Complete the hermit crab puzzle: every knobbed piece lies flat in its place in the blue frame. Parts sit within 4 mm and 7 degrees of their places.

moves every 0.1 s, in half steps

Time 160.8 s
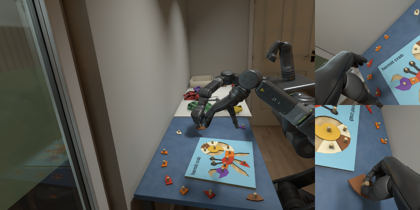C518 R559641548504599510428510431000t515537624i516558625m507545563r490542556l478541551e626579620 L559590437500600500589500455096t515512623i521394624m504394625r487393622l472396602e628586384

R562502397504484498500e471478455
R562502397504484496500e469480449
R562504395504484498500e465484439
R560506399506486498500
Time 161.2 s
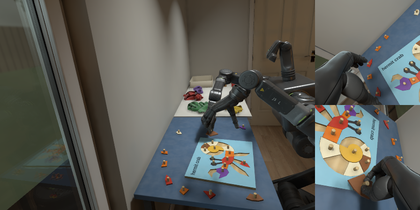C518 R572642526504599514437513424000t515537624i516558625m507545563r490542556l478542551e619574609 L559590437500600500589500455096t515512623i521394624m504394625r487393622l472396602e628586384

R554508411504486498500
R548506425504488498500
R533506449502492500500
R521508468500496500500
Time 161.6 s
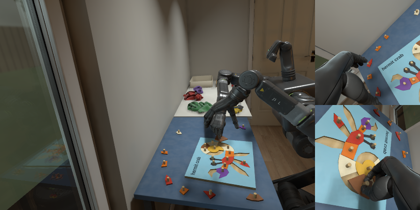C518 R580644512504598517443516420000t515537624i516558625m507545563r490542556l478542551e614574597 L559590437500600500589500455096t515512623i521394624m504394625r487393622l472396602e628586384

R512524484
R508536494e492514486
R502526500e494508488
R502508500e498502496
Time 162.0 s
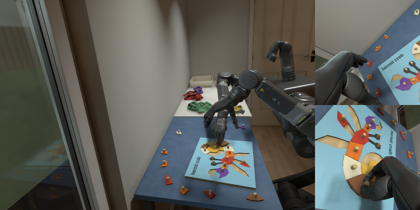C518 R581650510504598517443516420000t515537624i516558625m507545563r490542556l478542551e613576595 L559590437500600500589500455096t515512623i521394624m504394625r487393622l472396602e628586384

Re498502496
hold
hold
R502500504498500504500
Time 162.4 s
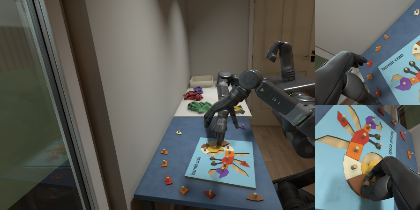C518 R581650510504598517443516420000t515537624i516558625m507545563r490542556l478542551e612576595 L559590437500600500589500455096t515512623i521394624m504394625r487393622l472396602e628586384

R504504504496500506500
R506506502496500504500
R502506502
R500504498
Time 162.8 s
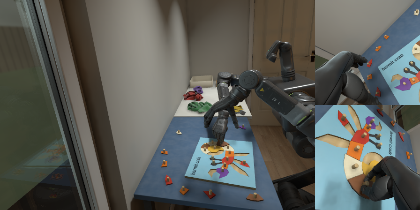C518 R581652510501599515443513419000t515537624i516558625m507545563r490542556l478542551e613577596 L559590437500600500589500455096t515512623i521394624m504394625r487393622l472396602e628586384

R500502496498500500500
R502502500490500502500
R504504506482500504500
R506506510478500506500
